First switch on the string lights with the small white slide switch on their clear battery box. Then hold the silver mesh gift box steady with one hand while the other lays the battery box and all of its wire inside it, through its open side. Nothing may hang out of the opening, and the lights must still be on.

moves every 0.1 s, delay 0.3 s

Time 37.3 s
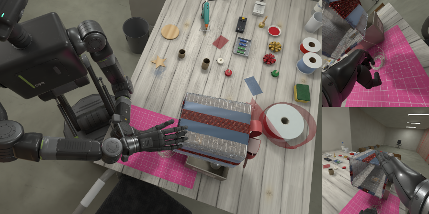C568 R501706310542574553590459486019t556604575i527644597m502631619r482636607l460621587e384662290 L489771306514599499401514508015t517474607i517432608m506456574r490460566l478461560e450757381

Rr501500500 L508513499500500509500
Rr500499502 L507513499501500509500
L504511499501500506500
L501509499500500503500
Rr500499501 L499505500
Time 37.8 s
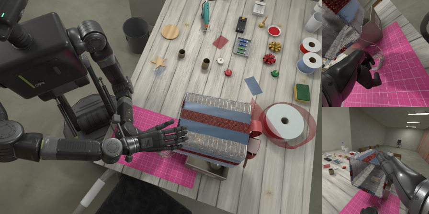C568 R501706310541574553590460486019t556604575i527644597m502631618r484638604l460621587e385662290 L491774306506600499400506508015t517474607i517432608m506456574r490460566l478461560e450757381

hold
Rr499500500
Rr499500499
Rr498501498
Rr498500499
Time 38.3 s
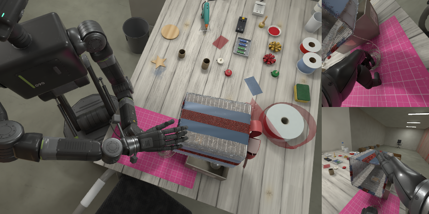C568 R501706310541574553590460486019t556604575i527644597m502631618r484637606l460621587e384662290 L492779306499600500400499508015t517474607i517432608m506456574r490460566l478461560e450757380

Rr500499501
Lt501499500i500501500
Rr501499502 Lt500495500i500505500
Rr502497503
Lt500496500i500505500
